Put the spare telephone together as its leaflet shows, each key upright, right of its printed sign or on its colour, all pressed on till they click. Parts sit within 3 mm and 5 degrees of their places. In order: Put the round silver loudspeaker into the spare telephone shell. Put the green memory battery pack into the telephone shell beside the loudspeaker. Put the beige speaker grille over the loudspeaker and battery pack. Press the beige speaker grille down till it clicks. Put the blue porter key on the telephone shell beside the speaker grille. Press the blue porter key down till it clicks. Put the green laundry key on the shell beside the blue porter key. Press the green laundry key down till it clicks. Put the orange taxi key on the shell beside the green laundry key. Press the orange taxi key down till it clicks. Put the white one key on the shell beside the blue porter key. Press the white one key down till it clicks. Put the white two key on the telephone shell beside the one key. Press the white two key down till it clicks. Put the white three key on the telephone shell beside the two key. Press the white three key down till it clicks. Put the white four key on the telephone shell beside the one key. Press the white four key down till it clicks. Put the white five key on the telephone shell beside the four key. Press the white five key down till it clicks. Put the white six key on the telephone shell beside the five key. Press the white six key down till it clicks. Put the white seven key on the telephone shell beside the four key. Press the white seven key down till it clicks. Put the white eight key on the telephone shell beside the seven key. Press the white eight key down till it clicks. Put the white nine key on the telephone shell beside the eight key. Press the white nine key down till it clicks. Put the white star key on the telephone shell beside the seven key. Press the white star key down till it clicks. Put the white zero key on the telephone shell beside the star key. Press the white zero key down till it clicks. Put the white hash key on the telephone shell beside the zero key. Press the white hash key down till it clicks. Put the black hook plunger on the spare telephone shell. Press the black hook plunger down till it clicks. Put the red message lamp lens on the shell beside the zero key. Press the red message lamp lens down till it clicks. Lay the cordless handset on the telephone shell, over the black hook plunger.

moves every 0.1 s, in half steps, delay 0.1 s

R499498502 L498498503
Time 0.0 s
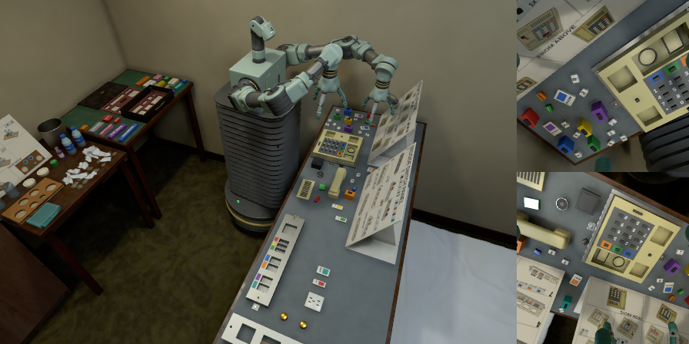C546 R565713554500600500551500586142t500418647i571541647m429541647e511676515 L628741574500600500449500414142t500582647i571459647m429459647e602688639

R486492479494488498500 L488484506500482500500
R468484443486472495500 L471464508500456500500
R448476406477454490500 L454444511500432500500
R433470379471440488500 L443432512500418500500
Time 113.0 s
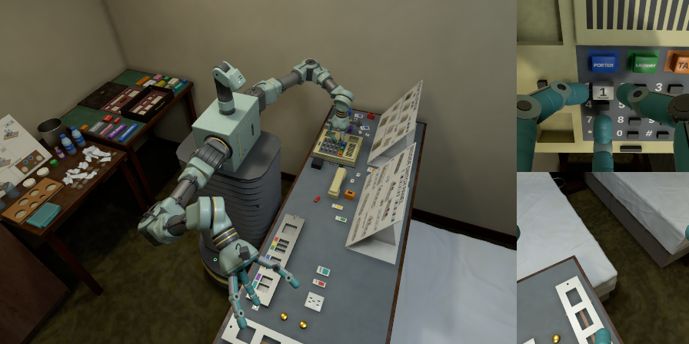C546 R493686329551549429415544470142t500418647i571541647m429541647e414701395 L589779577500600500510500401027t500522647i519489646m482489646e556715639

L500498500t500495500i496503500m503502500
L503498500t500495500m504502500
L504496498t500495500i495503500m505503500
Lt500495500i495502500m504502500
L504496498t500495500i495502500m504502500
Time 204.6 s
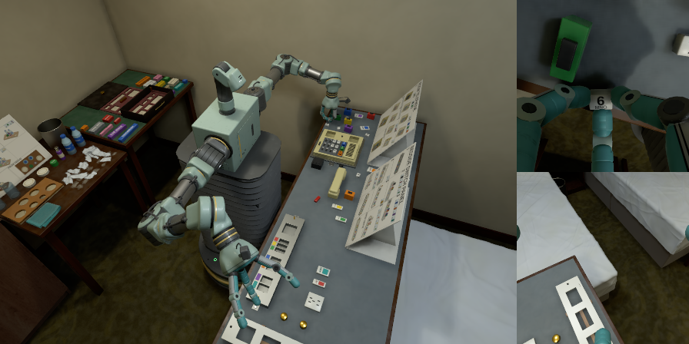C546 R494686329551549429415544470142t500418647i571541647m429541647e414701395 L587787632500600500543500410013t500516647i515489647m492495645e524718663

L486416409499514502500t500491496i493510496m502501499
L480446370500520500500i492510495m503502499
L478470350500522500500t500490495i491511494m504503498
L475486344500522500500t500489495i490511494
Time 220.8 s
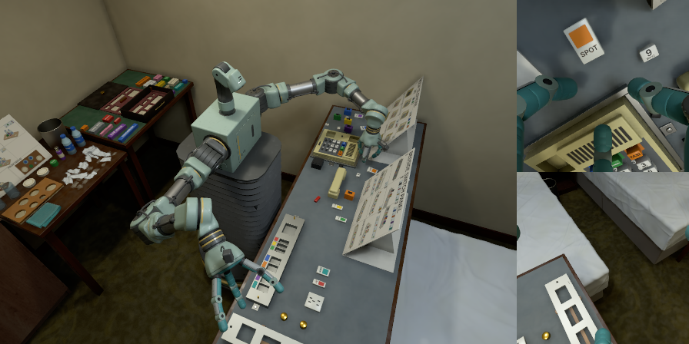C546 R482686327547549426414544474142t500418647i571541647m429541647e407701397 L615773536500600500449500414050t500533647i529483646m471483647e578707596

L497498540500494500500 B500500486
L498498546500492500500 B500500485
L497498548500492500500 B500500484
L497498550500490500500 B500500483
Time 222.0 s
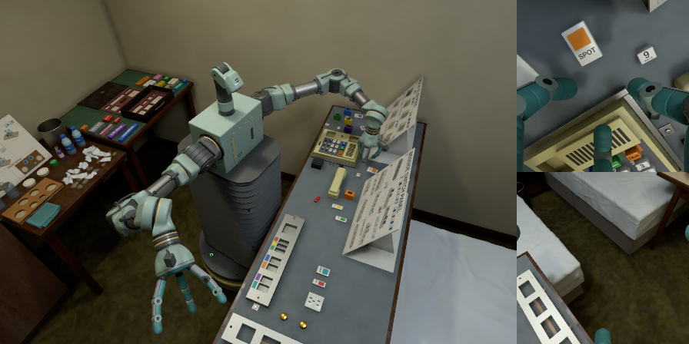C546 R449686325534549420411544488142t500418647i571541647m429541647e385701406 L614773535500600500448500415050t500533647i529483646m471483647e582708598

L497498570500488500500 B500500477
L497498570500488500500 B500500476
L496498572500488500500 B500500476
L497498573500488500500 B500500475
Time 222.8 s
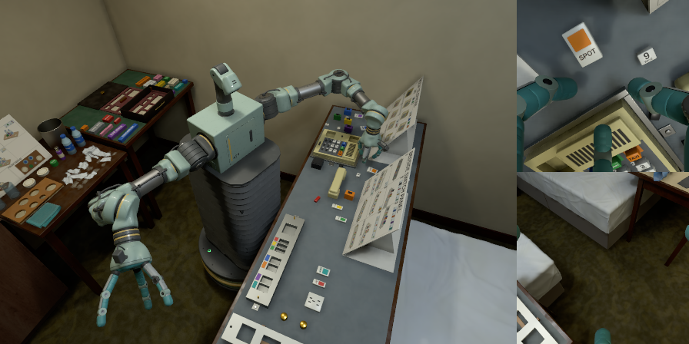C546 R419686328523549416410544501142t500418647i571541647m429541647e368701418 L615773535500600500448500414050t500533647i529483646m471483647e585710599

L496498575500488500500 B500500474
L498498576500488500500 B500500474
L498498576500486500500 B500500474
L498498576502486501500 B500500475
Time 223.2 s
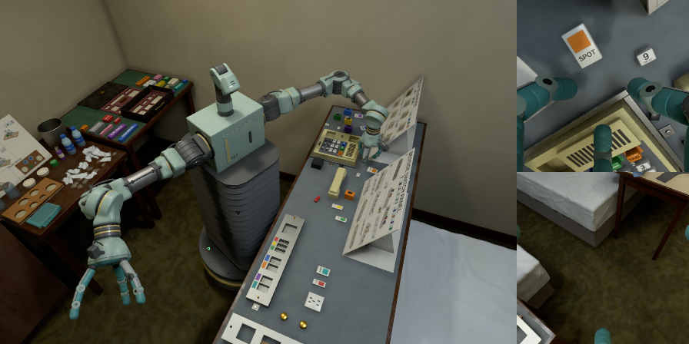C546 R403686331516549414410544508142t500418647i571541647m429541647e359701425 L615773535500600500448500415050t500533647i529483646m471483647e585712599

L498498576500486500500 B500500475
L496498575500488500500 B500500474
L496498575500488500500 B500499474
L497498573500488500500 B500499475
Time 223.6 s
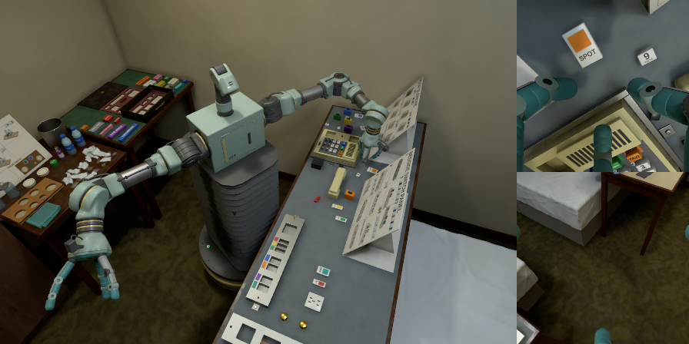C546 R389686335510549413411544514142t500418647i571541647m429541647e353701430 L615773535500600500448500415050t500533647i529483646m471483647e586714599

L496496572500486500500 B500500476
L497496570500486500500 B500500476
L499498572502488501500 B500500476
L497500570502488501500 B500500476
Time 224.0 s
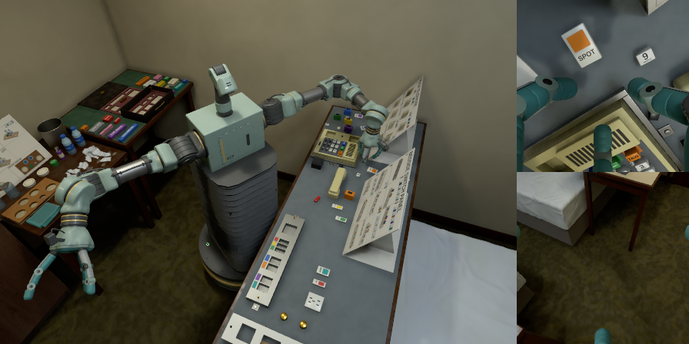C546 R373686341503549413413544521142t500418647i571541647m429541647e344701440 L614773535500600500448500415050t500533647i529483646m471483647e585717599

L498498569500488500500 B500500477
L498498566500488500500 B500500478
L496498565500488500500 B500500479
L497498563500490500500 B500500479
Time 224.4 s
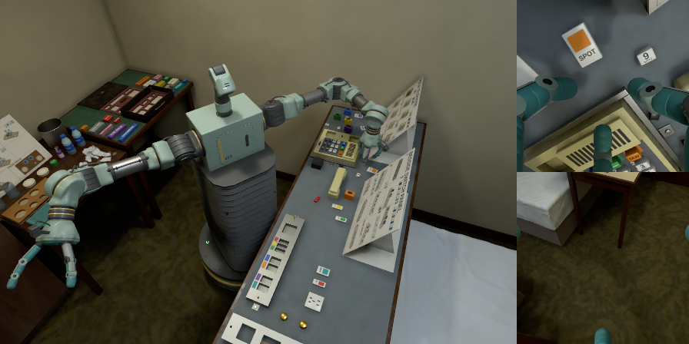C546 R361686347497549413414544527142t500418647i571541647m429541647e338701447 L614773535500600500448500415050t500533647i529483646m471483647e585720598

L499498562500490500500 B500500479
L498498559500490500500e473514540 B500500480
L498498556500490500500e475514536 B500500481
L497498553500490500500e476518532 B500500482
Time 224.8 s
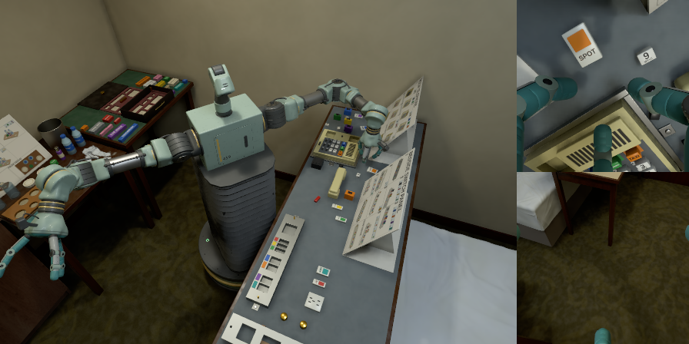C546 R351686352493549413416544531142t500418647i571541647m429541647e334701453 L615773535500600500448500415050t500533647i529483646m471483647e584721598

L499498552500490500500e478514529 B499500483
L498498549500492500500 B500500484
L499500547500492500500 B500500485
L499498544500492500500 B500500486
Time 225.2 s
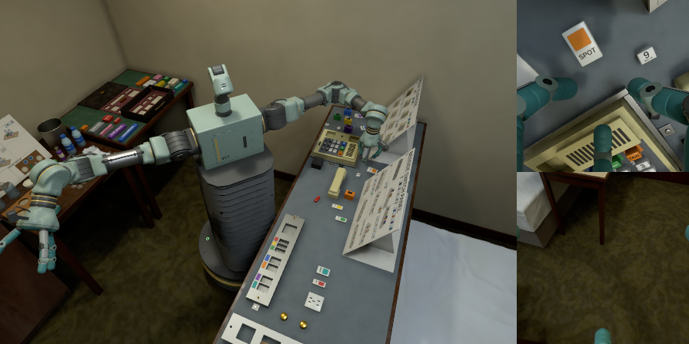C546 R341686358488549413418544536142t500418647i571541647m429541647e329701460 L614773535500600499448500415050t500533647i529483646m471483647e583724597

L498498539 B500500487
L498498539500494500500 B500500488
L499498534500494500500 B500500489
L499498532500494500500 B500500490
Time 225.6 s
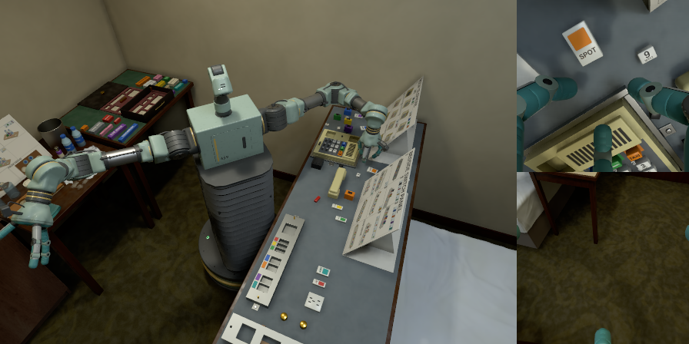C546 R335686362485549414419544539142t500418647i571541647m429541647e327701464 L614773535500600500448500415050t500533647i529483646m471483647e582724597

L498498529500494500500 B500500491
L499498524 B500500492
L499498522500496500500 B500500493
L500498517 B500500494
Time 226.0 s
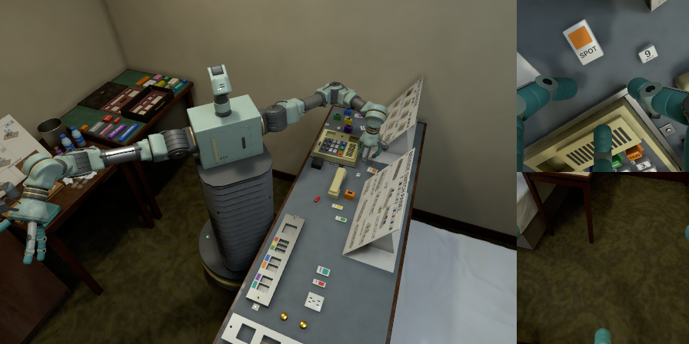C546 R331686365483549414420544541142t500418647i571541647m429541647e325701468 L614773536500600500448500414050t500533647i529483646m471483647e581724597

L499498514500498500500 B500500496
L500498513 B500500497
L500498510
B500500499
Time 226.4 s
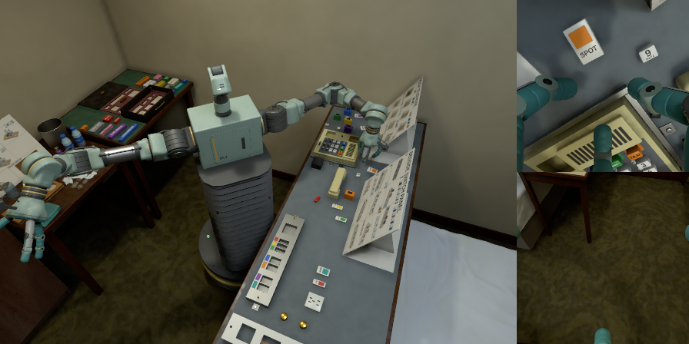C546 R329686366482549415420544542142t500418647i571541647m429541647e324701469 L614773536500600500448500414050t500533647i529483646m471483647e581724597

L499498504
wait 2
L522496494500498500500t500495500i496502500m505503500
L548494486
L574492475500496500500t500495500i496502500m505503500
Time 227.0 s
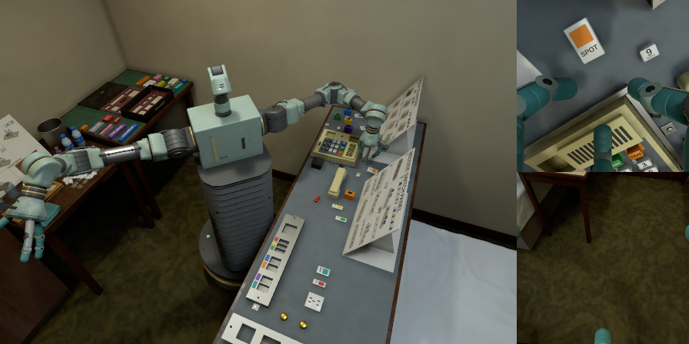C546 R329686367482549415420544542142t500418647i571541647m429541647e324701469 L615773536500600500448500414048t500532647i528484646m472484647e581724597

L586492469500494500500t500495500i496502500m505503499
L589492465501494498500i496502500
L590494463501494498500i497502500m502501500
L589496459501494498500t500497499i497502499m504502499
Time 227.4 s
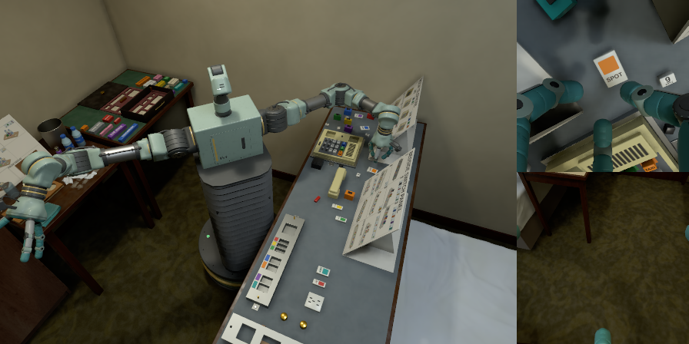C546 R329686366482549415420544542142t500418647i571541647m429541647e324701469 L630772531499600500451500413034t500525647i522487646m479488646e589720585

L588500456t500499500i499501500m500501500
L588504453
L586512452498504499500t500501501m499499501
L581522456498520499500t500501500
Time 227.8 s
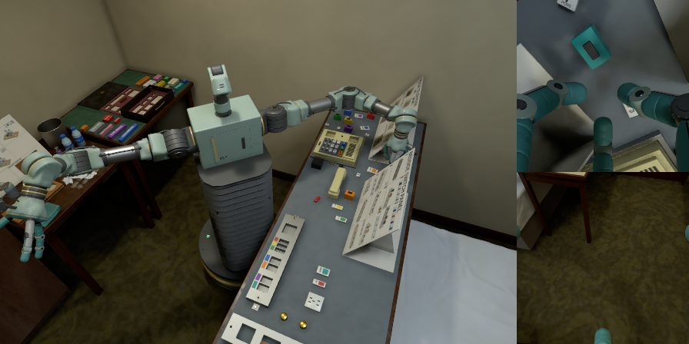C546 R329686366482549415420544542142t500418647i571541647m429541647e324701469 L643772524499600500453500412031t500523646i521488646m480489646e594718574

L573534460500536497500
L557540471500548497500
L541542479500552497500
L527538488498550499500
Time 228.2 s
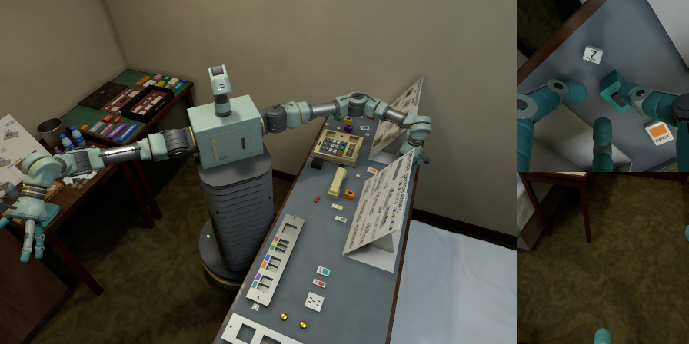C546 R329686366482549415420544542142t500418647i571541647m429541647e324701469 L656778517499600500437500422032t500524646i521488646m479488647e599717556

L518532493498542499500
L510520497498528499500
hold
L500502500501506498500
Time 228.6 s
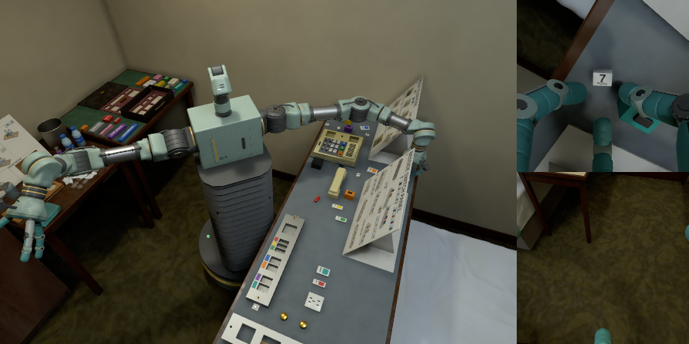C546 R329686367482549415420544542142t500418647i571541647m429541647e324701469 L659784515500600500421499438032t500524646i521488646m479488647e600718552

hold
hold
hold
hold
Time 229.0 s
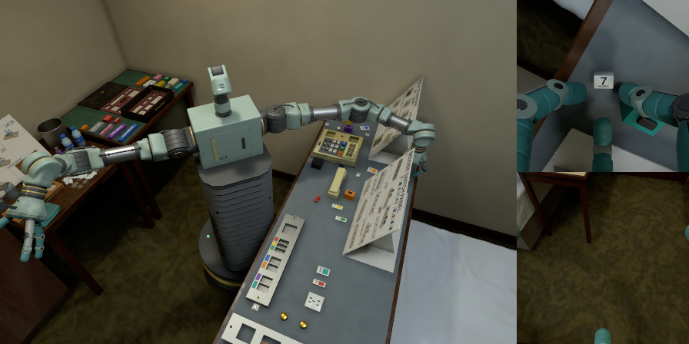C546 R329686366482549415420544542142t500418647i571541647m429541647e324701469 L659784515500600500420500440032t500524646i521488646m479488647e600718551

hold
L496496502
hold
hold
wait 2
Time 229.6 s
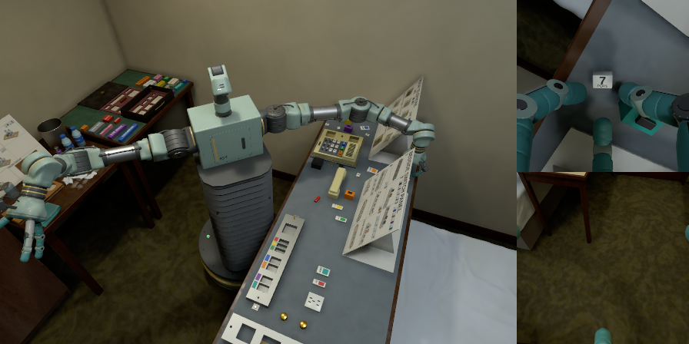C546 R329686367482549415420544542142t500418647i571541647m429541647e324701469 L659784515500600500420500440032t500524646i521488646m479488647e600718552

L498514499500502500500
L500530497499504502500
L500538497
L501534498
L500522500
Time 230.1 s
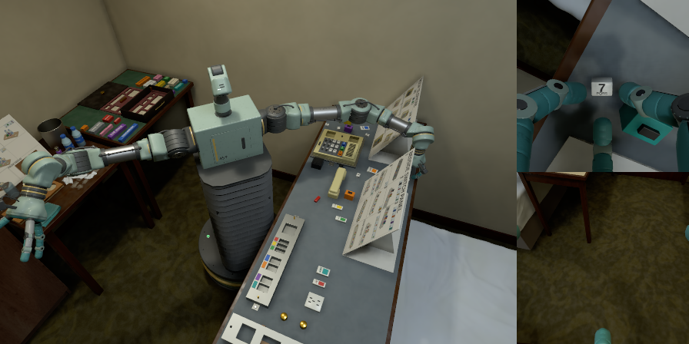C546 R329686367482549415420544542142t500418647i571541647m429541647e324701469 L659788514499600500419500441032t500524646i521488646m479488647e600719550

L499514502
hold
hold
hold
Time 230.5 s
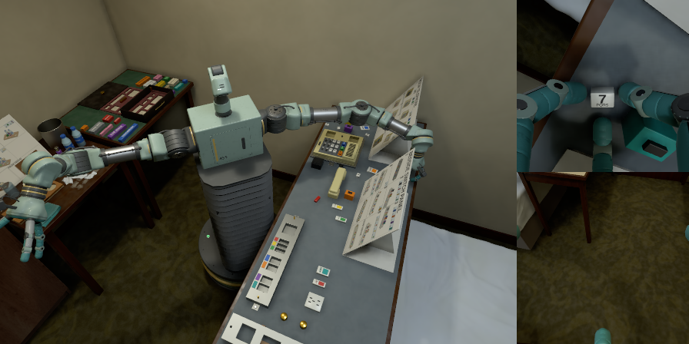C546 R329685366482549415420544542142t500418647i571541647m429541647e324701469 L659791514499600500419499441032t500524646i521488646m480488647e600720549

hold
Lt500496500i497502500m504503500
Lt500489500i490506500m510507500
Lt500489500m511507500
Lm505503499
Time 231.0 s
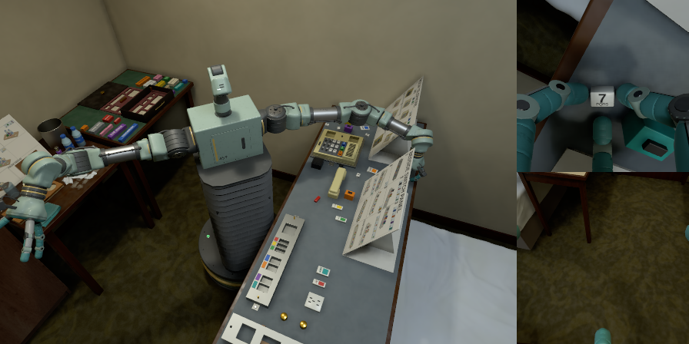C546 R329686367482549415420544542142t500418647i571541647m429541647e324701469 L659791515500600500419500441025t500520647i518489647m482489647e600720549

Lt500499498i497503497m502501497
Lt500496496i494506495m504502496
Lt500495496i493508494m505503496
Lt500492496i492508495m506504497
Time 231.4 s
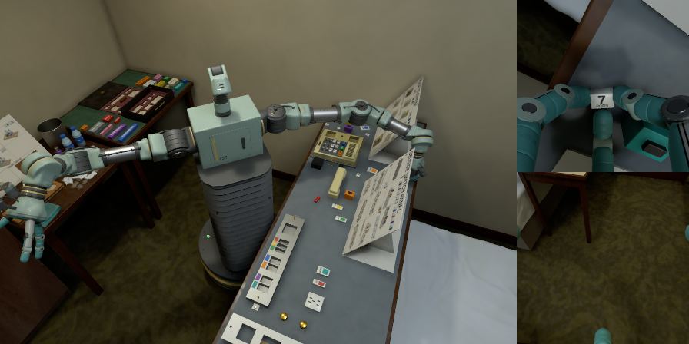C546 R329686366482549415420544542142t500418647i571541647m429541647e324701469 L659791514499600500419499441015t500518646i514489646m490494644e600720549

Lt500492497i494508496
Lm503501499
Li494509496m502501499
Lt500493498i496508497m501500500
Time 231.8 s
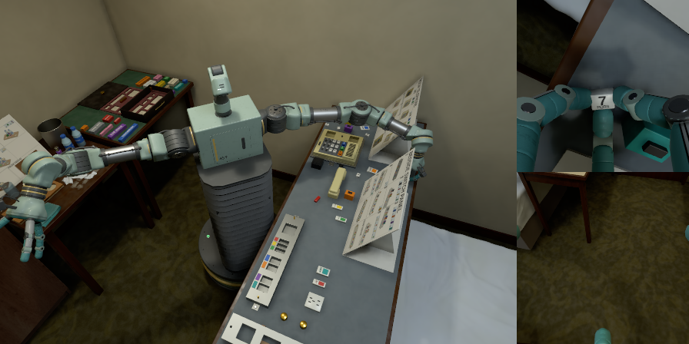C546 R329686366482549415420544542142t500418647i571541647m429541647e324701469 L659791514499600500419499441013t500517646i514490646m492495643e600720549

Lt500495498i497508498m499500501
L499492502
L499480502t500494498
L499462502500492500500m501501499
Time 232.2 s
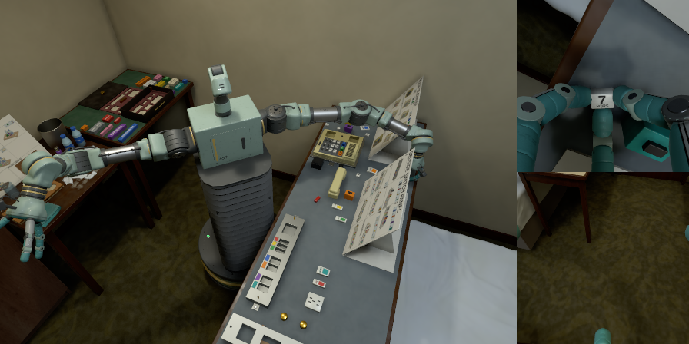C546 R329686366482549415420544542142t500418647i571541647m429541647e324701469 L659791514499600500419499441014t500518646i516490646m492495644e600719550

L498444503500480500500
L490430510501464498500
L477424518501450498500t500494497i494508496
L456428529500444500500
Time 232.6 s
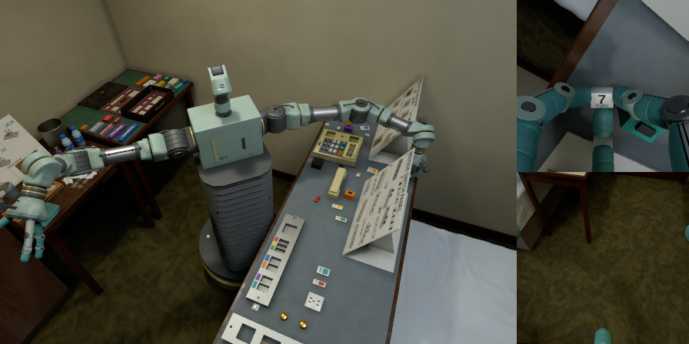C546 R329686366482549415420544542142t500418647i571541647m429541647e324701469 L659784515500600500425500434014t500517647i516490647m492496643e600718551

L431440541500444500500
Re500498500 L411456551500452500500t500493497i493508496m502501499e470514613
L398470556500462500500i492509496m503501499
L389482554499472502500t500492497
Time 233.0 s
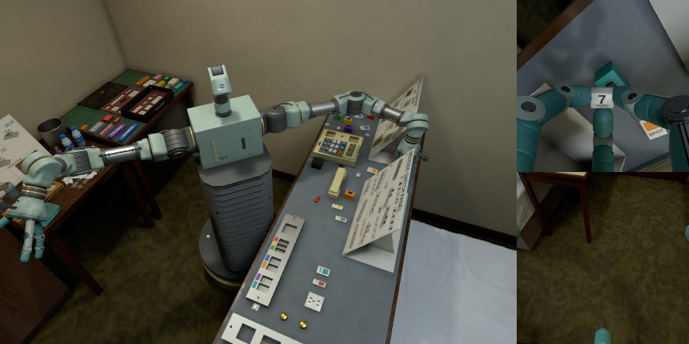C546 R329686367482549415420544542142t500418647i571541647m429541647e324701470 L648773522501600500451500413013t500517646i516490646m492496643e595718572

L385488549499480502500i492509495m502501499
L382488537499486502500
L379486524502490501500e462524567
L378486503500492503500
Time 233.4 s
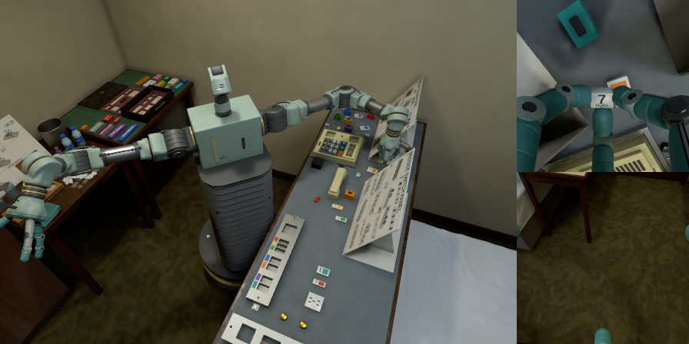C546 R329685367482549415420544542142t500418647i571541647m429541647e324701469 L629771529501600499462500408013t500517647i516490647m493496643e588722587

L380486482
L387490460500500503500
L396492439500504503500
L406494422500508503500e529498452
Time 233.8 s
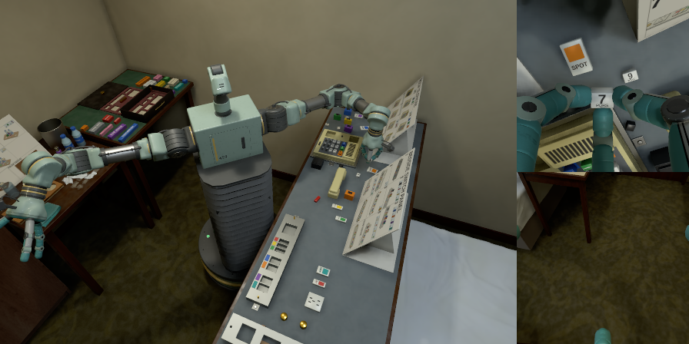C546 R329686367482549415420544542142t500418647i571541647m429541647e324700469 L610769525501600500464500407013t500517647i516490647m493496643e586724589

L417496410499510502500e536496432
L426498402500512500500
L431498398500512500500
L438500396500512500500
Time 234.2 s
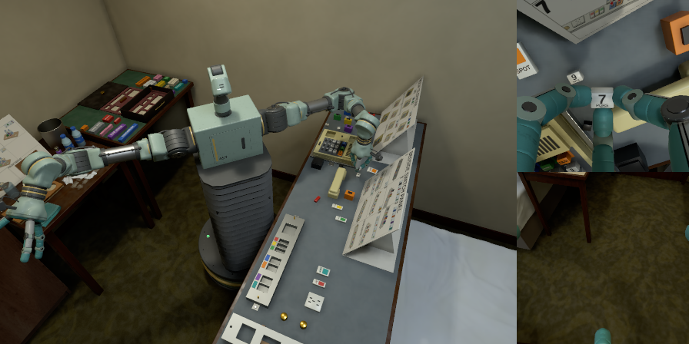C546 R329685366482549415420544542142t500418647i571541647m429541647e324700469 L597769510500600500459500409013t500517647i516490647m493496643e593722577

L442500394499512502500
L445500391499512502500
L447502390499512502500
L451502393499512502500
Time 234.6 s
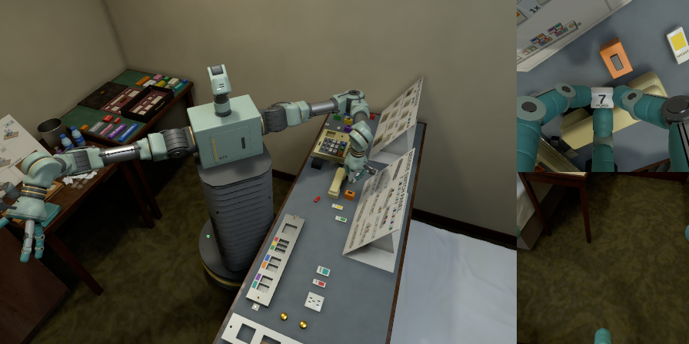C546 R329686366482549415420544542142t500418647i571541647m429541647e324700470 L587769492500600501453501412013t500517647i516490647m493496643e598714559

L456502402499510502500
L467500425497508500500
L481500456
L492498481
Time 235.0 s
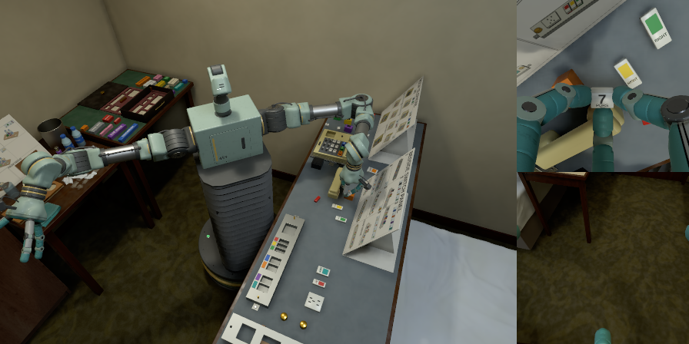C546 R329686366482549415420544542142t500418647i571541647m429541647e324701470 L581770478500600501448501414013t500517647i516490647m493496643e600710545

hold
hold
hold
Lt500492496i493510495m501500499
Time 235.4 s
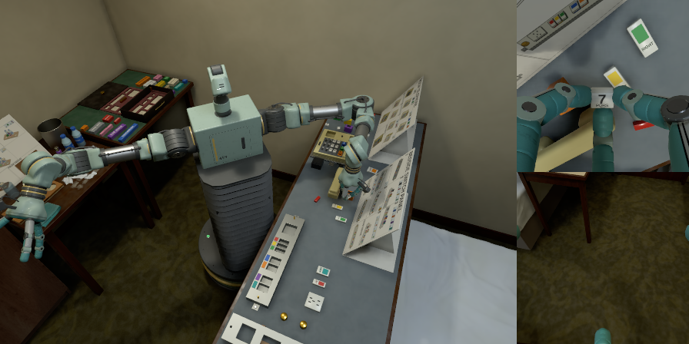C546 R329686367482549415420544542142t500418647i571541647m429541647e324701470 L580770475500600500448500415013t500517647i516490647m493496643e600710543

hold
L502498504
hold
hold
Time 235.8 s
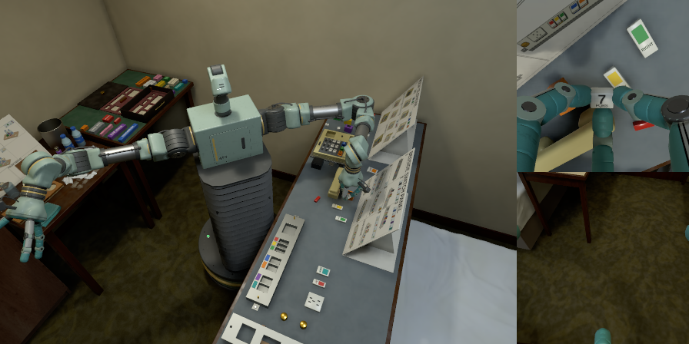C546 R329686366482549415420544542142t500418647i571541647m429541647e324701470 L580770475500600500448500415013t500517646i516491647m493496643e600710543

hold
L502498501
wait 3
B498501507
B495501518
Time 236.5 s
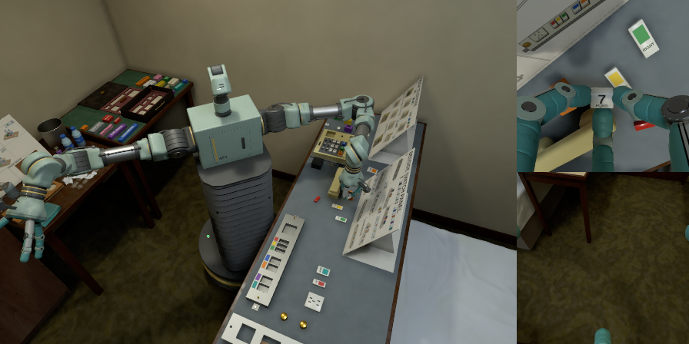C546 R330686366482549415420544541142t500418647i571541647m429541647e324701469 L581770476500600500448500415013t500517646i516491647m493496643e600710544

B492502531
Lm500501500 B489503543
B486504555
B484504564
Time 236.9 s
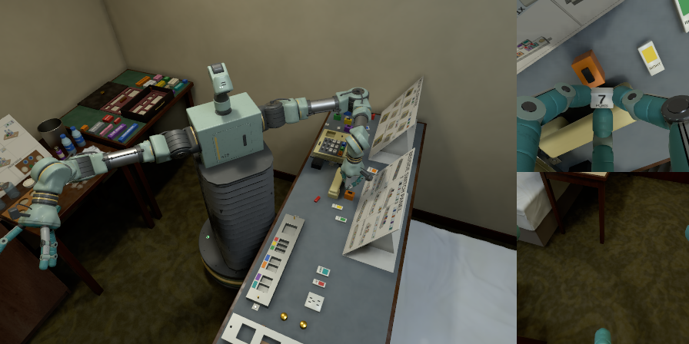C546 R350686357493549413416544531142t500418647i571541647m429541647e333701459 L586770496500600500459500409013t500517646i516491647m492496643e597710567

B482505571
B480505575
B480505578
B480505578
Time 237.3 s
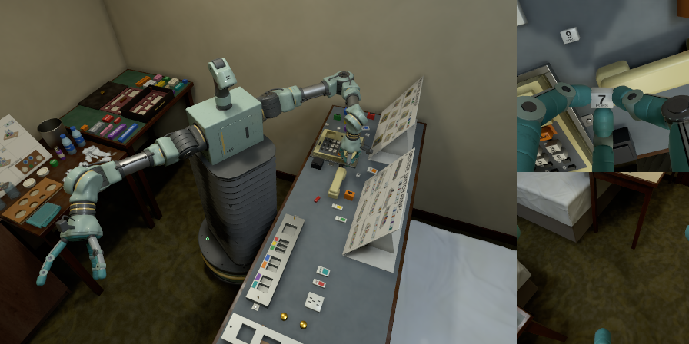C546 R385686348509549413411544515142t500418647i571541647m429541647e346701446 L591770529500600500477500403013t500517646i516491647m492496643e590710595

B481505575
B482505570
B483504564
B486503555
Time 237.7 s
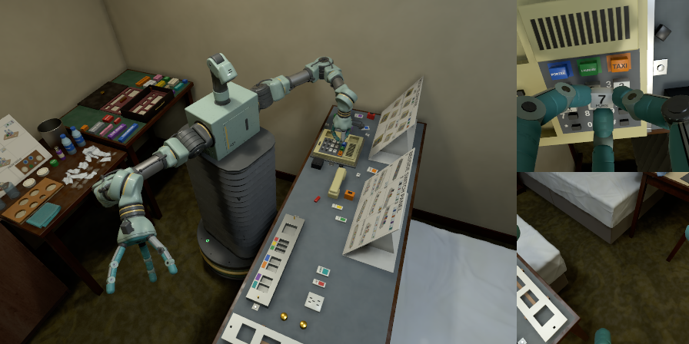C546 R426685346528549417410544496142t500418647i571541647m429541647e367701433 L588770567500600500498500400013t500517646i516491647m492496643e572710632

B489503544
B492503531
B495502518
hold
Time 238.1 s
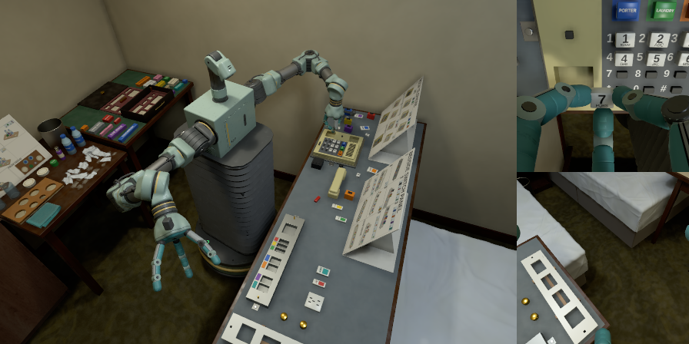C546 R449685349537549421411544485142t500418647i571541647m429541647e382700427 L582770588500600500510500401013t500517646i516491647m492496643e556710653

hold
hold
hold
hold
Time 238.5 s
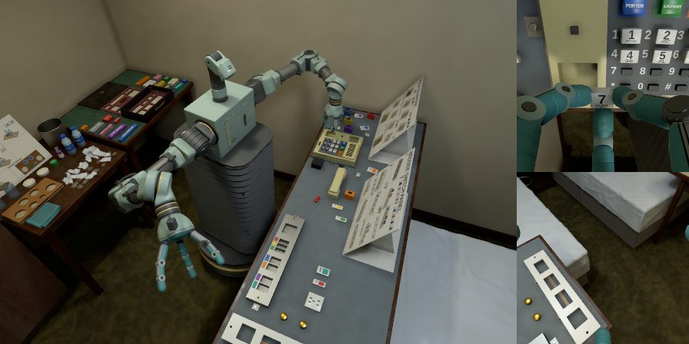C546 R449686348538549421411544485142t500418647i571541647m429541647e382701427 L582770588500600500510500401013t500517646i516491647m492496643e556710654

hold
hold
hold
L491510478
L484526458500502500500
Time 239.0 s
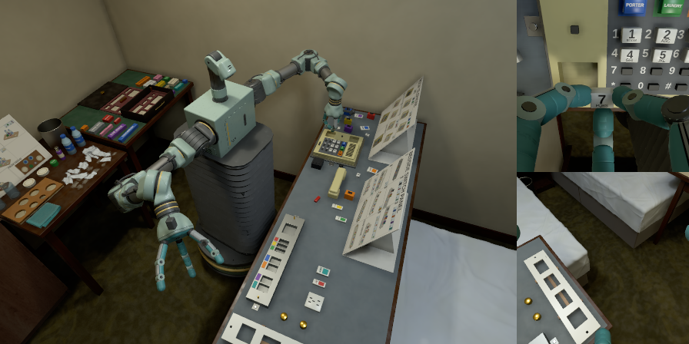C546 R449686348538549421411544485142t500418647i571541647m429541647e382701427 L582770588500600500510500401013t500517646i516491647m492496643e557710653

L484544455
L487554468m501500500
L491544486
hold
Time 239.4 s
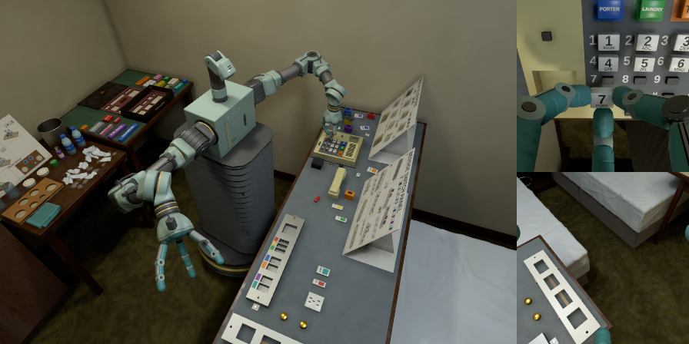C546 R449686348538549421411544485142t500418647i571541647m429541647e382701427 L580776582500600500510500400013t500517646i516491647m492496643e560711649

L497508500
hold
hold
hold
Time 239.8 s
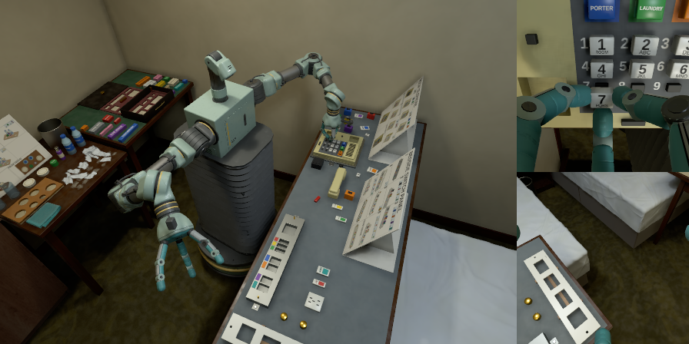C546 R449686348538549421411544485142t500418647i571541647m429541647e382701427 L580779581500600500509500400013t500517646i516491647m493496643e560712648

L500506503
L498514503500498500500
L498518503
L498516503
L499512502
